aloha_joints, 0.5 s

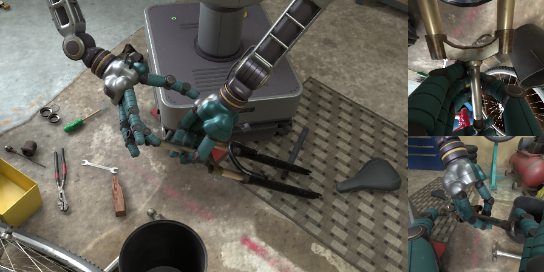R joints 99 103 40 85 -3 37 -58, 474 -265 418, 62 72 -32, 76 -65 2, 201, tips 0 -115 232, 37 165 206, 0 113 234, -37 160 208. L joints 1 105 7 76 139 7 33, 543 -231 303, 8 -51 -85, 99 -2 10, 0, tips 0 12 231, 37 -6 235, 0 -11 235, -37 -2 232. Torso joints 17. Camera 1372 -420 1402, -62 18 -76, 20 98 7
[0.025, 1.839, 0.118, 1.329, 2.435, 0.131, 0.580, 0.00, 0.000, 0.012, 0.231, 0.037, -0.006, 0.235, 0.000, -0.011, 0.235, -0.037, -0.002, 0.232, 1.732, 1.790, 0.697, 1.479, -0.057, 0.646, -1.012, 0.99, 0.000, -0.115, 0.232, 0.037, 0.165, 0.206, 0.000, 0.113, 0.234, -0.037, 0.160, 0.208, 0.017]

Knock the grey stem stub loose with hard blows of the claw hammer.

[0.027, 1.827, 0.102, 1.348, 2.432, 0.136, 0.574, 0.00, 0.000, -0.005, 0.223, 0.037, 0.005, 0.230, 0.000, 0.000, 0.230, -0.037, 0.002, 0.231, 1.777, 1.760, 0.709, 1.567, -0.083, 0.503, -1.062, 1.00, 0.000, -0.116, 0.232, 0.037, 0.164, 0.206, 0.000, 0.157, 0.209, -0.037, 0.156, 0.211, 0.017]
